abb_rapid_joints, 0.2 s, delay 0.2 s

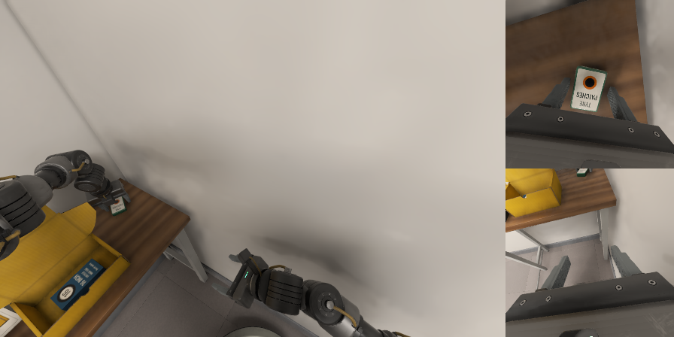R joints 3 15 -53 120 -23 -53 22, 326 78 94, 37 71 -60, 88 -47 0, 76. L joints 61 40 -77 37 -58 -13 113, 607 545 17, 17 11 -98, 54 -84 0, 70. Torso joints 861. Base. Head 0 47. Camera 130 0 736, 68 0 -73, 0 -100 0
T_ROB_R: MoveAbsJ [2.5,14.7,-52.6,119.8,-22.9,-53.0,22.2], vmax, fine, tool0;
T_ROB_R: g_MoveTo 76.0;
T_ROB_L: MoveAbsJ [61.1,40.4,-76.6,36.7,-57.9,-12.8,112.8], vmax, fine, tool0;
T_ROB_L: g_MoveTo 69.9;
Set_torso [860.8];
Set_base [0.0,0.0,0.0];
Set_head [0.0,46.9];

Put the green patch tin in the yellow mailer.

T_ROB_L: MoveAbsJ [61.1,40.5,-76.5,37.2,-58.1,-13.0,113.0], vmax, fine, tool0;
T_ROB_L: g_MoveTo 66.9;
